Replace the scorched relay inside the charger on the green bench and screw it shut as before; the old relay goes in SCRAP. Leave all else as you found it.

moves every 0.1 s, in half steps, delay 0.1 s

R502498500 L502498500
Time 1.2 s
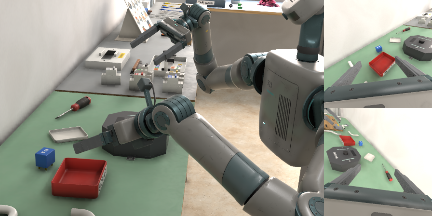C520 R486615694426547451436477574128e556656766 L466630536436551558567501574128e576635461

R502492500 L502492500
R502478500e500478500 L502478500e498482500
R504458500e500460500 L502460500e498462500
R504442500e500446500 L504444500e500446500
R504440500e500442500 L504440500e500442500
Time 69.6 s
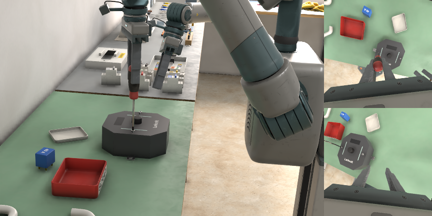C520 R499639671475591468490531595058e572585755 L483612604501600501452500588028e521513534

L502480496500520502500e458526466
L502482498500584502500e422552441
L500490498502626500500e406568439
L498496498500644500500e413568452
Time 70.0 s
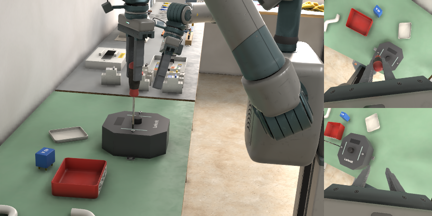C520 R499639671475591468490531595058e572585755 L483610604500600500470500595028e514518528

L500498500500648500500
L502500502500650500500
L502500502500650500500e431566475
L502500500500652500500
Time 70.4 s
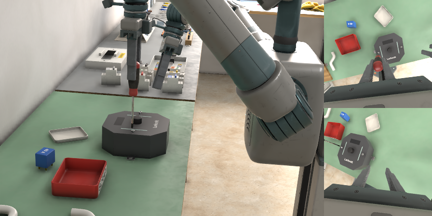C520 R499639671475591468490531595058e573586755 L483610604500600500540501592028e502528522

L502500500500652500500e442564484
L504500500500652498500
L504500500500652498500e447566493
L504500500500652498500
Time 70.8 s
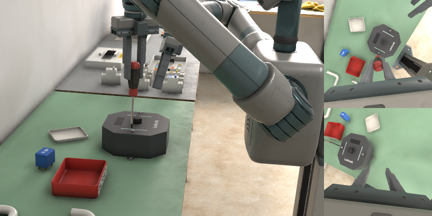C520 R499639671475591468490531595058e573586755 L483610604500600500595500532028e493538520

L504500498500648500500e455562496
L504500498500644500500e466548499
L504500498500644500500e470544501
L506500497500646500500
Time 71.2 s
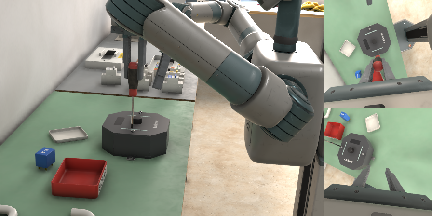C520 R499639671475591468490531595058e573586755 L483610604500600500583500445028e487546519

L506500497500650500500e466556505
L504500498500652500500
L504500496500652500500e467560509
L504500496500652500500
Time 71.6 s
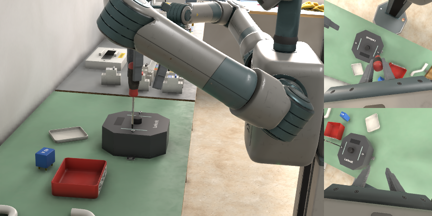C520 R499639671475591468490531595058e573586755 L483610604500600500516500401028e481555520

L504500496500652500500e471556511
L502500496500650500500
L502506496500628500500e487530507
L502514496500598500500e494514501
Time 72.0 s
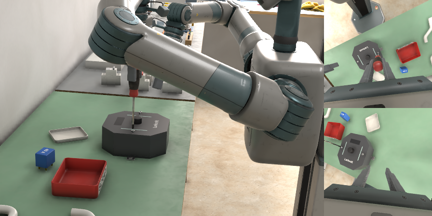C520 R499639671475591468490531595058e573586755 L484611604500600500439500421028e477564521

L504516496500560500500e500502498
hold
hold
hold
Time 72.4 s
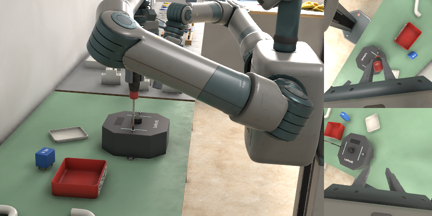C520 R499639671475591468489531595058e573586755 L484612604500600500421500439028e478563521

hold
L502506498500500500500
L502506498500482500500
L502506500500440500500
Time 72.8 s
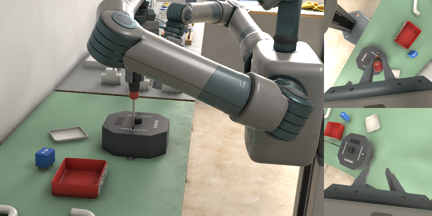C520 R499639671475591468490531595058e573586755 L484612604500600500421500439028e478563521

L502506500500394500500e516468494
L502506500500364500500
L500506500500350500500e527448493
L500506500500346500500
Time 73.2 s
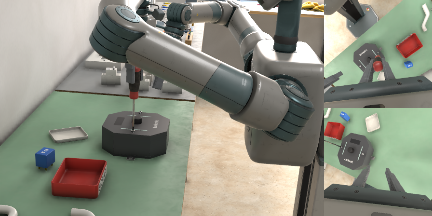C520 R499639671475591468489531595058e573586755 L484612604500600500461500408028e481557520

L500506500500344500500e532444497
L500506500500344500500
L498506500500344500500e536440500
L498506500500346502500
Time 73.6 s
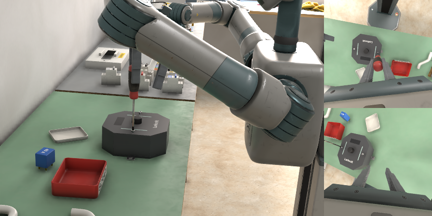C520 R499639671475591468489531595058e573586755 L484612604501600500552499414028e486548519

L498506498500346502500
L500506498500346502500e543440506
L498506498500344502500
L498506496500344502500
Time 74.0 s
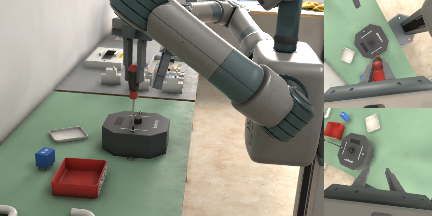C520 R499639671475591468489531595058e573586755 L483612604501600500596499470028e493538520

L498506496500344502500e554438517
L500506496500344502500
L500506496500344502500
L500506496498344502500e564436534
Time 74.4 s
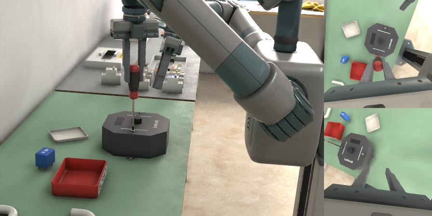C520 R499639671476591468490531595058e573586755 L483612604501600500586499551028e501529522

L500506496498344502500
L502504496498344502500
L502504496498344502500e575440551
L501502494498344502500
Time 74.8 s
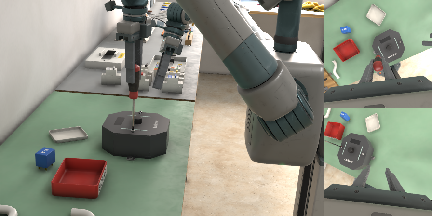C520 R499639671475591468490531595058e572586755 L483612604501600500509500600028e512519528

L502498496500362502500
L502488496498404502500
L502482496498466502500e506496501
L500480498498542502500
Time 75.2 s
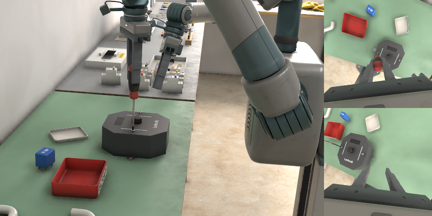C520 R499639671476591468490531595058e572586755 L483611604500600500452500588028e521513533

L500484498500600500500
L500492498502634500500
L500496498502646498500
L502500500502650500500e426564463
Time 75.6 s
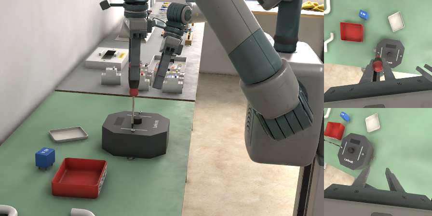C520 R499639671475591468490531595058e572585755 L483609604500600500511500599028e510520526

L502500500500650500500
L502500500500652500500
L502500500500652500500e436566482
L502500500500652500500
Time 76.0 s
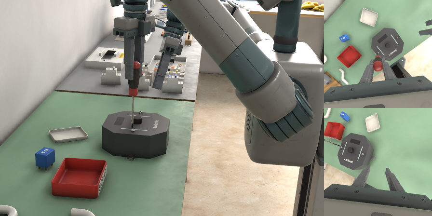C520 R499639671475591468489531595058e573586755 L483610604500600500574500567028e499531521

L504500500500652500500
L506500499500652500500e447564491
L506500499500650500500
L504500500500646498500e456560498
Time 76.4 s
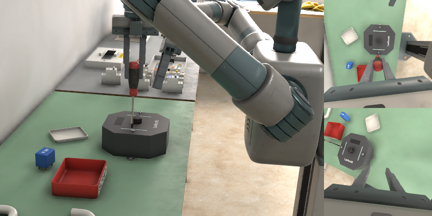C520 R499639671475591468490531595058e573586755 L483610604499600500598501480028e491540520

L504500498500644498500e466548499
L504500498500644500500
L506500497500648500500e468548503
L506500497500650500500
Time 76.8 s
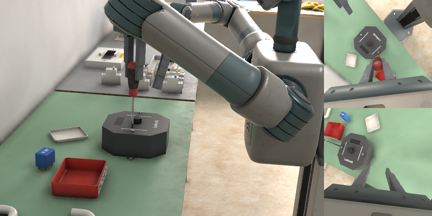C520 R499639671475591468490531595058e573586755 L483610604500600500562500422028e486548519

L504500496500652500500e467558507
L502500496500652500500
L502500496500652500500
L504500496500652500500e471558513
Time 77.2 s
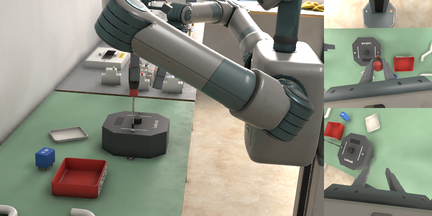C520 R499639671475591468490531595058e573586755 L483610604500600500484500401028e480558520

L502502496500646502500e477548510
L502508496500620502500e484532506
L502516496500588502500e488526503
L502514496498550500500
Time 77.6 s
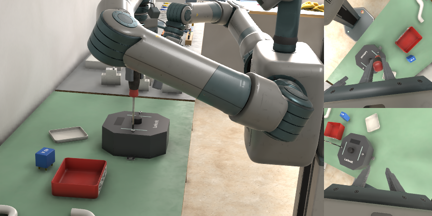C520 R499639671475591468489531595058e573586755 L483611604500600500421500439028e477564521

hold
hold
hold
hold
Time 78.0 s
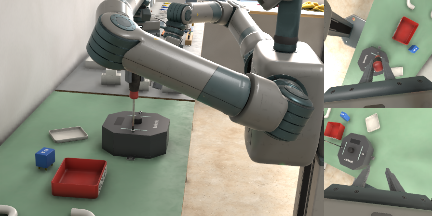C520 R499639671475591468489531595058e573586755 L484612604500600500412500452028e477565522

L502506498500452500500
L502506498500406500500
L502506500500366500500e521456490
L502506500500352500500
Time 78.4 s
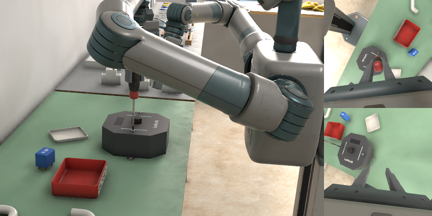C520 R499639671475591468489531595058e573586755 L484612604500600500435500424028e478561521

L502506500500346502500
L500506500500344502500e529444493
L500506500500344500500
L498506500500344500500e534440497
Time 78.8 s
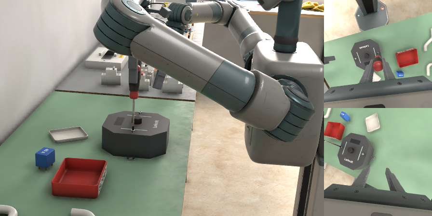C520 R499639671475591468489531595058e573586755 L484612604500600500512499401028e483552520

L498506500500344502500
L498506500500344502500
L500506498500344502500e542440502
L498506498500344502500
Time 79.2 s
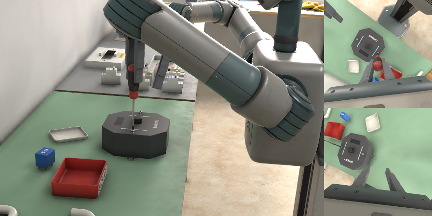C520 R499639671475591468489531595058e573586755 L483612604501600499582499443028e489543520

L498506496500344502500e549436507
L498506496500344502500
L498506496500344502500e554436517
L500506496500344502500
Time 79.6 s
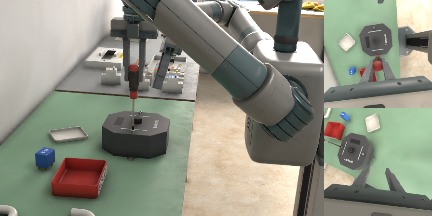C520 R499639671475591468489531595058e573585755 L483612604501600500599499512028e497533521

L500506496498344502500
L500506496498346502500e565438532
L500504496498344502500
L501504494498344502500
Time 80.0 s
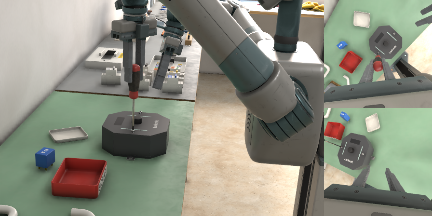C520 R499639671476591468490531595058e573586755 L483612604501600500549499587028e507523525

L501502494498344502500e577440549
L501500494498352502500
L502490496498390502500
L502482496498444502500e519486512
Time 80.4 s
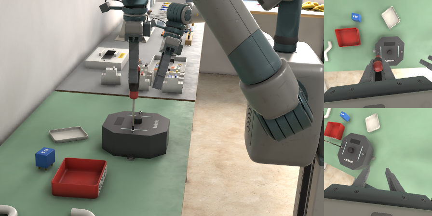C520 R499639671476591468490531595058e572586755 L483612604501600500480500598028e518515532

L502480498500520502500e474516478
L502484498500584502500e442540457
L500492498502626500500e425556455
L500496498500644500500e424562459
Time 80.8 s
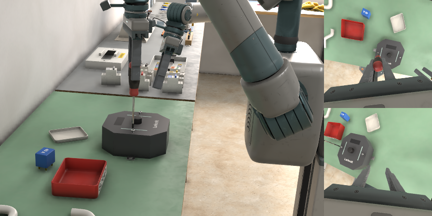C520 R499639671475591468490531595058e572585755 L483609604500600500499500600028e513518527

L500498500500648500500
L502498502500650500500e429566473
L502500500500652500500
L502500500500652498500e438566482
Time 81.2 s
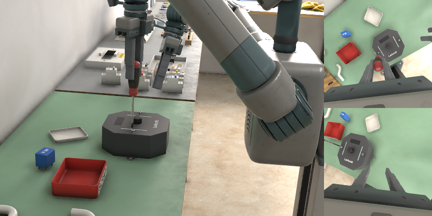C520 R499639671475591468490531595058e573586755 L483609604499600500565501576028e501528522

L502500500500652498500
L504500500500652498500
L504500500500652500500e447564491
L504500498502652500500
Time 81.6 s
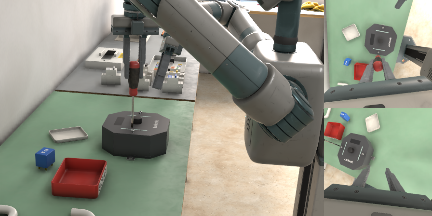C520 R499639671475591468490531595058e573586755 L483610605500600500600500492028e492539520

L504500498500648500500e459554496
L506500497500644500500e468546501
L506500497500644500500
L506500497500646500500e468550505
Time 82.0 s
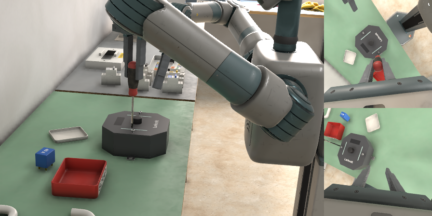C520 R499639671475591468490531595058e573586755 L483610604500600500570500429028e487547519

L504500496500650500500
L504500496500650500500e467558507
L504500496500652500500
L504500496500652500500e469558513
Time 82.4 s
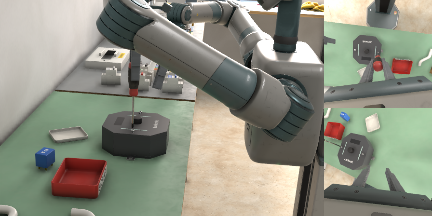C520 R499639671475591468490531595058e573586755 L484610604500600500497500400028e481556520

L504500496500652500500
L502500496500650500500e475552514
L502506496500628502500e483538510
L500514496500598502500
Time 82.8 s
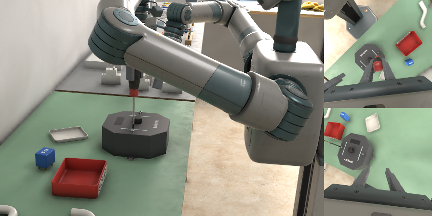C520 R499639671475591468490531595058e573586755 L484610604500600500419500442028e477564522

L502516496500560502500
hold
L502506498500512500500
hold
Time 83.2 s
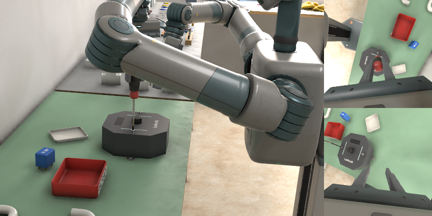C520 R499639671475591468489531595058e573586755 L484612604500600500406500465028e476567522

hold
hold
L502506498500452500500e508482495
L502506500500406500500
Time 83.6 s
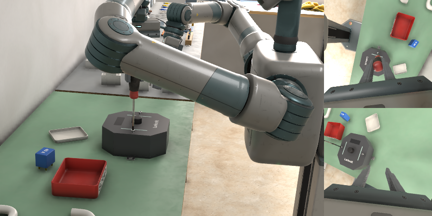C520 R499639671475591468490531595058e573586755 L484612604500600500406500466028e476566522

L502506500500366500500
L502506500500350500500e525448490
L502506500500346500500
L500506500500344500500
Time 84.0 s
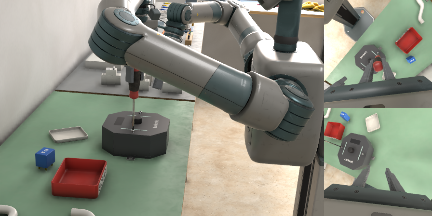C520 R499639671475591468489531595058e573586755 L484612604500600500448500415028e480558520

L500506500500344500500e530444495
L500506500500344500500
L500506500500344502500e536440498
L500506500500344502500
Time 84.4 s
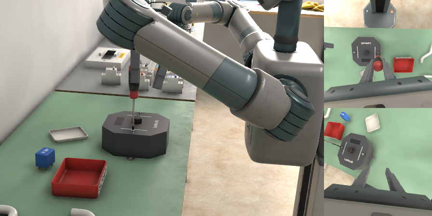C520 R499639671475591468489531595058e573585755 L484612604501600500529499404028e485549520

L498506500500344502500e540440502
L498506498500344502500
L498506498500346502500e547438507
L498506498500346502500
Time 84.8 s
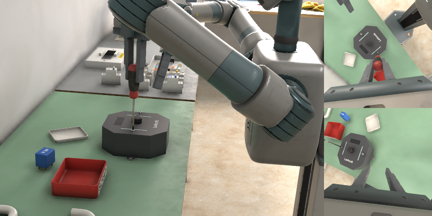C520 R499639671475591468489531595058e573586755 L483612604501600500594499467028e492539520

L498506496500344502500e554436515
L498506496500344502500
L499506494500344502500
L499506494500344502500e563436528
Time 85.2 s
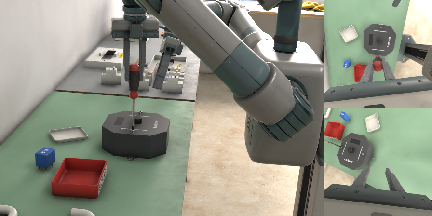C520 R499639671475591468489531595058e573586755 L483612604501600500592499538028e500530522

L499506494500344502500
R499498494 L499506494498344502500
R496498476504498502500 L502506496498344502500e573440549
R489498451508496503500 L502506496498344500500
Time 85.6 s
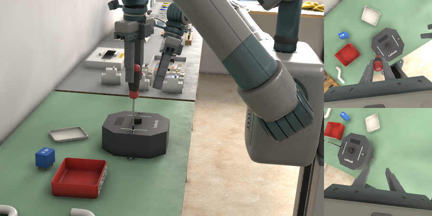C520 R499639671475591468490531595058e572585755 L483612604501600500534499594028e511520527

R484500419515492505500 L501506494498344500500
R480500395519490506500e377388436 L501504494500344500500e581450566
R474500382521490506500e357376412 L501504494500344500500
R474500378521490506500e351380392 L504498496498354502500
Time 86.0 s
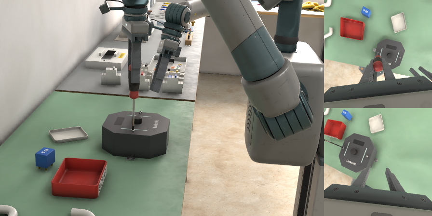C520 R496639657474594475484521597058e554568746 L483612604501600501444500583028e523512535

R474500376521488508500e353384374 L504478498498404502500e548476539
R476500376521488508500e362394359 L505456493498462502500e513492491
R476500374521488508500e370406346 L516438478503510506500e493500428
R474502378521488506500e382424345 L532438455507532511500e492504382
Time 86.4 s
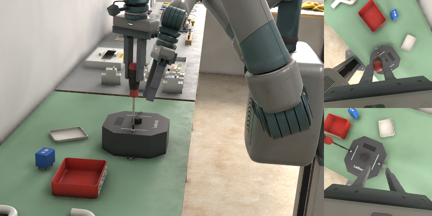C520 R492639640472595484479510597058e532550725 L483608604500600500417500556028e529509537

R474516400515490507500e397468375 L548456437510538517500e496508356
R479530426511494505500e396540426 L559474428510538521500e495518344
R480546456504496504500e401594472 L565492423508538523500e490532338
R480558478e413618496 L569500421509540525500e486548335
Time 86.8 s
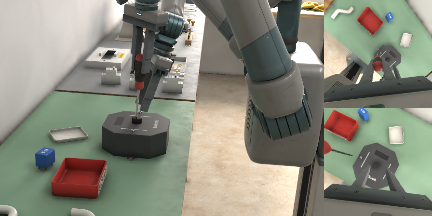C520 R488642624470595492474500597058e515550709 L491602594491599506430490571028e529510513

R483550490e440596504 L570504415507540525500e481562331
R491532495e466560503 L574504410507542527500e488572336
R498512496 L570502413507534525500e498570358
L561502424506522523500e507562383
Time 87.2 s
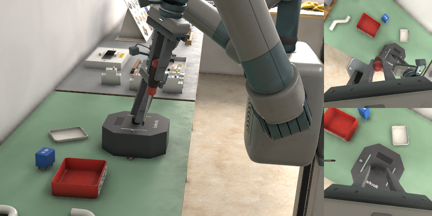C520 R485649623470595491473500596058e507562710 L501602581478597513450477584028e528520487

L545502445506508516500e506546419
L525502471503502508500e500528458
Le496512484
hold
